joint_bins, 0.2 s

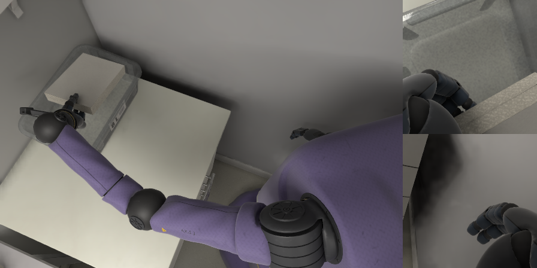R joints -2 13 -49 123 -12 -84 45, 285 -41 861, -12 8 -99, 99 12 -11, 83, tips 17 -11 104, 26 92 107, 7 92 107. L joints 39 51 10 57 58 -81 129, 547 650 1061, 91 -29 -29, 25 -16 95, 28, tips 17 -18 106, 26 -62 107, 7 -62 107. Torso joints 431. Camera 71 423 1793, 36 -13 -92, -28 -96 2

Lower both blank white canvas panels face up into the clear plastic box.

128 128 128 128 128 128 128 255 128 128 128 128 128 128 128 128 128 135 124 113 118 115 132 125 41 128 128 128 128 128 128 128 128 128 128
